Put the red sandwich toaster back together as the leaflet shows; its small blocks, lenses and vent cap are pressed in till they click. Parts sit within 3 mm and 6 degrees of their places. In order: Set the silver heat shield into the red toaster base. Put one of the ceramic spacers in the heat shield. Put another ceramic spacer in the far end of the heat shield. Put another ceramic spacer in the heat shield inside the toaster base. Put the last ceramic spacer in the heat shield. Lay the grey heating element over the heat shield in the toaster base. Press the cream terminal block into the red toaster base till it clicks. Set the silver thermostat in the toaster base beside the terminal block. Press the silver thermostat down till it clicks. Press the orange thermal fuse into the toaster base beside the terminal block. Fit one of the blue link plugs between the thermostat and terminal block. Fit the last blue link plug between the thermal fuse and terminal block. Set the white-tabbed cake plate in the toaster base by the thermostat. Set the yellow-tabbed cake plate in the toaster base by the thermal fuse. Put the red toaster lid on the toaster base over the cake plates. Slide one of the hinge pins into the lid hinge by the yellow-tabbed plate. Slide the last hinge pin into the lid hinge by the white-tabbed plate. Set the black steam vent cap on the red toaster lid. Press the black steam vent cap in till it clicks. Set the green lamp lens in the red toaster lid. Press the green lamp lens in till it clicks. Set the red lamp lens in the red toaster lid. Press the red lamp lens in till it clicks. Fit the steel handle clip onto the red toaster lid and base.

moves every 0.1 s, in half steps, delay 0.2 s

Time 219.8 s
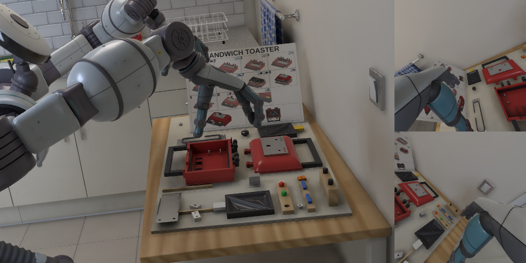C520 R506612564501600500596499529119t521486652i530630654m506630655e400584478 L476612709499600500405500470119t522514652i530370654m506370654e388594791

hold
R500496500 L500496500e506510499
R498484500e498484500 L500484500e515518496
R498470500e494468499 L498470500e519516492
R498458500e494452501 L498458500e520506488
R498448500e492442503 L498450500e520498486
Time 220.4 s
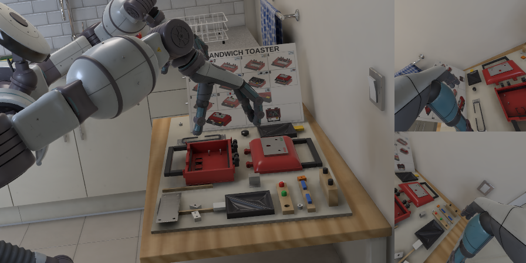C520 R505610564501600500596499529119t521486652i530630654m506630655e399583478 L476609709500600500404500470119t522514652i530370654m506370654e390596790

R500448500500500498500e494444503 L500450500e518492486
R500454500e494448501 L500454500e514488488
R502454498e494446501 L500454498502500498500e512482487
R500456498e496448502 L500456500e507478489
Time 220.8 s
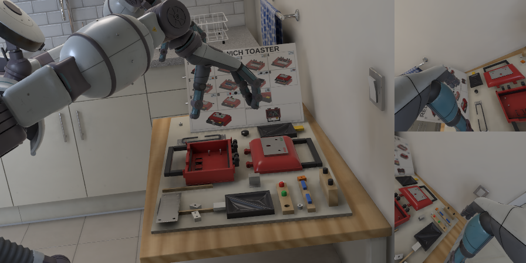C520 R505599564501600500596499529119t521486652i530630654m506630655e398571479 L476599709500600500404500470119t522514652i530370654m506370654e394596788

R500456500e496448502 L500454500500500500500e507476489
R500454500e496446503 L500454500e507476489
R500456500e496448503 L502458500e507476489
R500458500e496452502 L502460500e507478489
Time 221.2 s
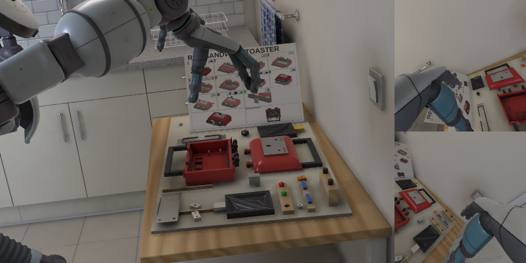C520 R505589564501600500596499529119t521486652i530630654m506630655e397560479 L476588709500600500404500470119t522514652i530370654m506370654e395591785

R500460500e496450502 L500458500e507480489
R500458500e496446503 L500460498e508482487
R500466500e498450502 L500466500e508486485
R502476500e498458500 L502478500e506494487
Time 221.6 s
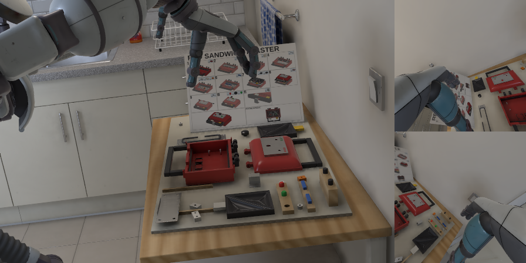C520 R505580564501600500596499529119t521486652i530630654m506630655e396548480 L476579709500600500404500470119t522514652i530370654m506370654e397586783

R502492500500500502500 Le510510485
R502502500 L502504500500500502500
R502504500
hold
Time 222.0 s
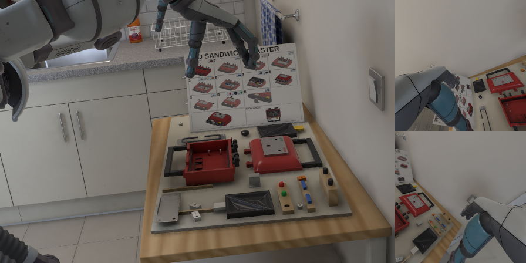C520 R505576564500600500596500529119t521486652i530630654m506630655e395539480 L476576708500600500404500470119t522514652i530370654m506370654e399585780

hold
hold
B500503496
B501508487
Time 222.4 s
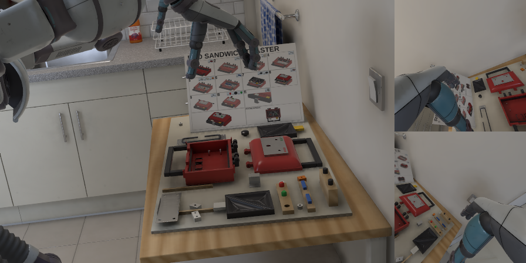C520 R505576564500600500596500529119t521486652i530630654m506630655e395539480 L476576709499600500405499470119t522514652i530370654m506370654e399586779

B503516475
B505523464
B506528456
B506531451
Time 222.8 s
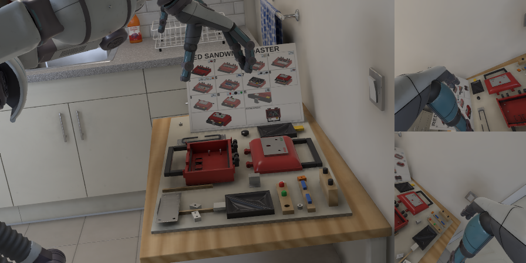C520 R501576559500600500597500524119t521486652i530630654m506630655e389539481 L479576705499600500403499475119t522514652i530370654m506370654e404586780

B507533449
B507532450
B506529454
B505524462
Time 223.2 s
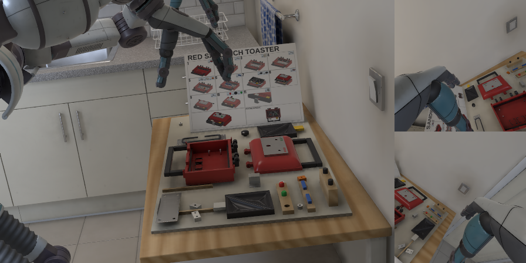C520 R488576548501600500600499509119t521486652i530630654m506630655e366540486 L487576695499600500401499490119t522514652i530370654m506370654e423586780

B504518471
B502511482
hold
hold
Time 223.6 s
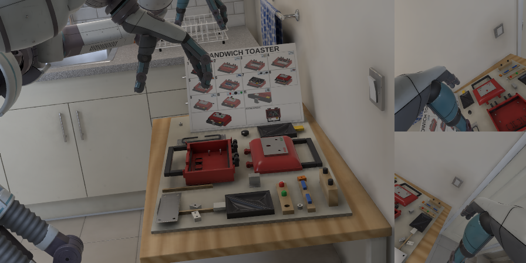C520 R478576541501600500600499499119t521486652i530630654m506630655e348540493 L493576687499600500400499500119t522514652i530370654m506370654e440586778

hold
hold
hold
hold
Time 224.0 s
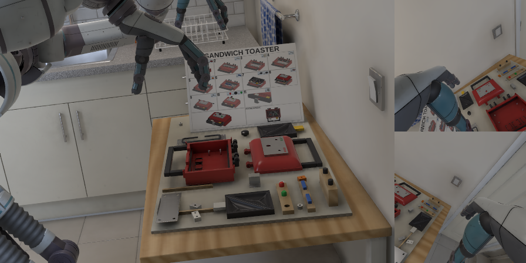C520 R477576540500600500600500498119t521486652i530630654m506630655e346539494 L493576686499600500400499501119t522514652i530370654m506370654e441586777

hold
hold
hold
E511501
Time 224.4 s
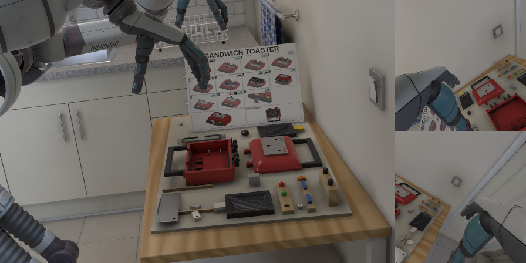C520 R477576540500600500600500498119t521486652i530630654m506630655e346539494 L493576687499600500400499501119t522514652i530370654m506370654e441586777

E533503
E554505
E560506
E545504
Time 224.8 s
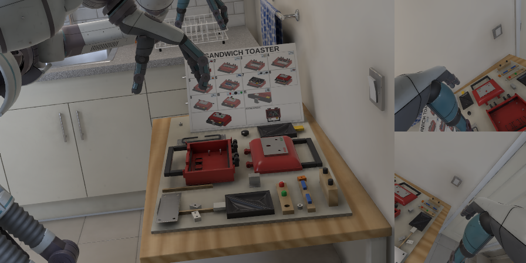C520 R477576540500600500600500498119t521486652i530630654m506630655e346539494 L493576687499600500400499501119t522514652i530370654m506370654e441586777

hold
hold
hold
hold
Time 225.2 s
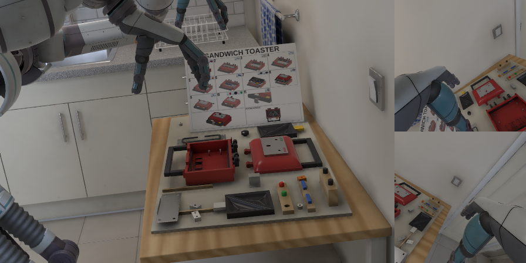C520 R477576540500600500600500498119t521486652i530630654m506630655e346539494 L493576686499600500400499501119t522514652i530370654m506370654e441586777

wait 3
R500502500
R498506498
R496510494500502502500
R493516489500504502500
R491524487500506502500e490516493
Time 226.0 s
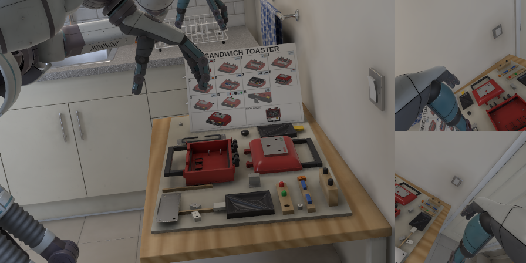C520 R477576540500600500600500498119t521486652i530630654m506630655e346540493 L493576687499600500400499501119t522514652i530370654m506370654e441586777

R489532485502506502500e488520493
R487536483500506502500e488522493
R485542483500506504500e489528491
R485546485500506504500e491534489
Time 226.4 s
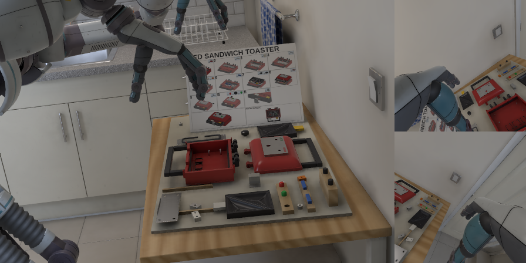C520 R475581537499600500600501494119t521486652i530630654m506630655e345543492 L493576686499600500400499501119t522514652i530370654m506370654e441586777

R483554487502508504500e491540489
R483558491502508504500
R484562495502508506500
R484564501500506506500e499542492
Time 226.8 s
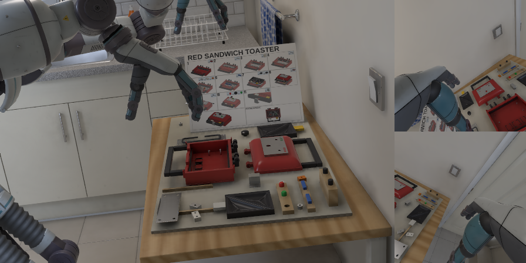C520 R471591534497600501599504489119t521486652i530630654m506630655e342551490 L493575687499600500400499501119t522514652i530370654m506370654e441586777

R485568507500506506500e499550490
R487570513500506504500e505552492
R489570519502504504500e507558492
R490568529502502504500e516562495
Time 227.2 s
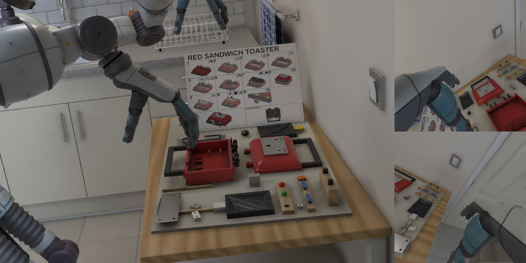C520 R468605533493600502598507484119t521486652i530630654m506630655e342561488 L493576687499600500400499501119t522514652i530370654m506370654e441586777

R493566536500502504500e522560496
R495566544
R498560550500500502500
R498558558500498502500e536558501
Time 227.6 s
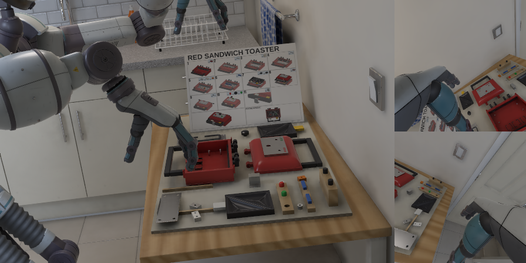C520 R465621539490599503598511481119t521486652i530630654m506630655e344574487 L493576686499600500400499501119t522514652i530370654m506370654e441586777

R500554560498496502500e538552503
R501546564498496500500e540546505
R499542568498494500500e544540507
R499538570496494498500e544534507
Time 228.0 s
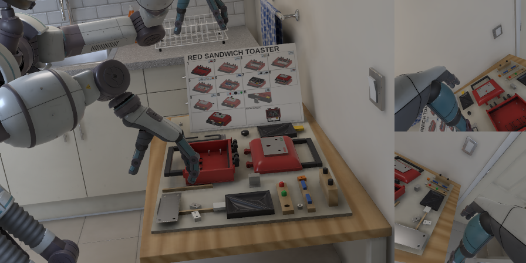C520 R465633550489599503598512482119t521486652i530630654m506630655e351585487 L493576686499600500400499501119t522514652i530370654m506370654e441586777

R501532570496494498500e547532510
R501526568496494496500e547526512
R499522566496492496500e545522511
R497518562496492496500e543516511
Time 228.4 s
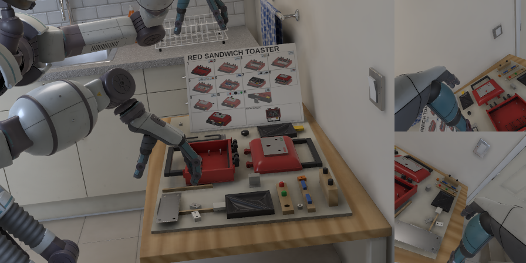C520 R465642565490599500598510486119t521486652i530630654m506630655e361593489 L493575687499600500400499501119t522514652i530370654m506370654e441586777

R498514560496492496500e545512513
R498512556496494496500e545508513
R496510550496494496500e541504513
R497508544498494496500e533504511
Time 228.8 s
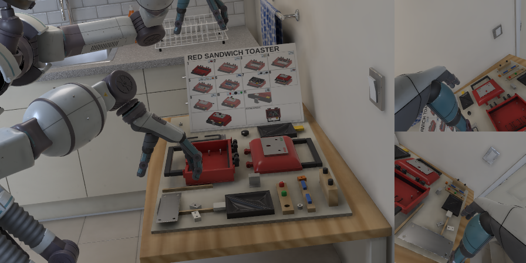C520 R465646579493600497599507491119t521486652i530630654m506630655e371597492 L493576686499600500400499501119t522514652i530370654m506370654e441586777

R497504540498494496500e531500510
R495502534498494496500e527502512
R496500528498496496500e521498508
R496502522498496498500e518502507
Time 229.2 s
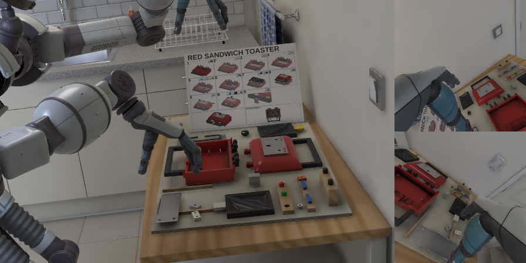C520 R464648589496600494600503495119t521486652i530630654m506630655e379597495 L493576687499600500400499501119t522514652i530370654m506370654e441586777

R497502516498498498500e514500505
R497502512498498498500e512496505
Re506498502
R502498502
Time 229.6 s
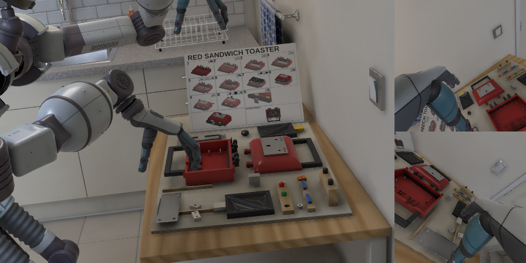C520 R464648593499600492600501498119t521486652i530630654m506630655e384598496 L493575687499600500400499501119t522514652i530370654m506370654e441586777

hold
hold
R500492500t500501500i500499500m500499500 L496484506500502500500e493476512
R500486500t500504501i500496501m500496500 L489476513500506500500e482456529
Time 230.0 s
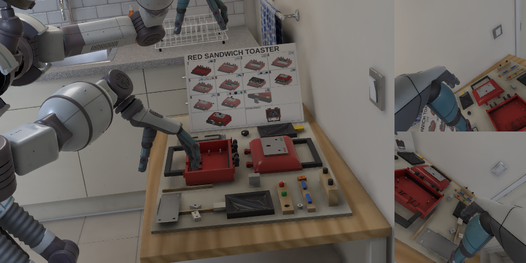C520 R464648594499600492600500499119t521486652i530630654m506630655e384597496 L493576686499600500400499501119t522514652i530370654m506370654e441586777

R496490500t500507501i500493501m500492500 L476502530500512500500e453458567
R494502500t500509501i500491501m500490500 L463546545500518500500e425476597
R496516500t500510500i500490500m500489500 L456570557498522500500e412510602
R496528502t500510500i500490500m500489500 L455578559498522500500e413536590
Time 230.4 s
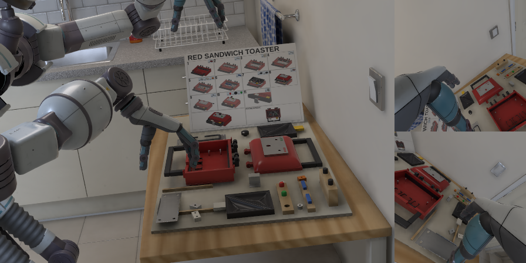C520 R463647594500600492600500499111t522492653i530623655m506624654e384597496 L489575690499600501400499507119t522514652i530370654m506370654e436579784

R496536500500502500500t500511500i500490500m500489500 L456580557498522502500e412544580
R494542498t500511500i500490500m500489500 L456580555498524502500e404544577
R494544496t500511500i500489500m500489500 L456578555498524502500e398536573
R494542498t500511500i500490500m500489500 L454576557500522500500
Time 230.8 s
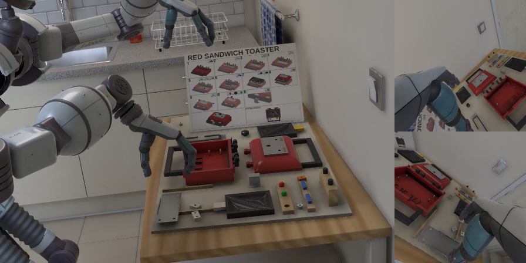C520 R462653594499600492600500498085t522505653i530610655m506610654e383598496 L480592703500600501403500524119t522514652i530370654m506370654e418584804

R494538500502500500500t500511500i500490500m500490500 L454576557500522500500
R494536498t500504500i500497500m500498500 L456578557500524502500
R496530498t501519498i500488499m500494499 L458578557498524502500
R496526498t500499500i500498500m500498500 L456576557498522502500
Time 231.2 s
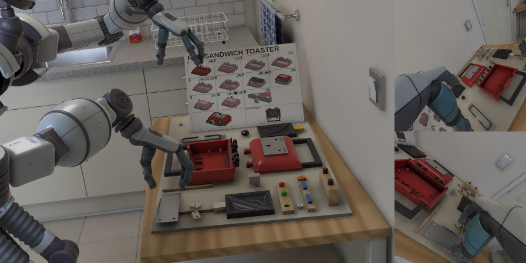C520 R461662593499600493600501498058t522518653i530597655m506597655e381601496 L470608715500600501408500540119t522514652i530370654m506370654e395590818

R496520500t499500500i500499500 L456576557500522500500
R498514500 L456576555500522500500
R500508500t500499500 L458574553500520502500
L462568549500520502500
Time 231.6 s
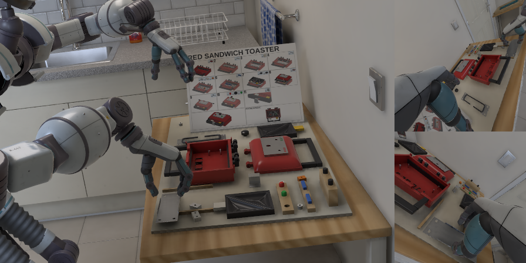C520 R460667593499600493600501498052t521522653i530594655m506595654e380603496 L460625727500600501417500556119t522514652i530370654m506370654e370588828

L471554540498516500500
L480538529498510500500
L489520515
hold
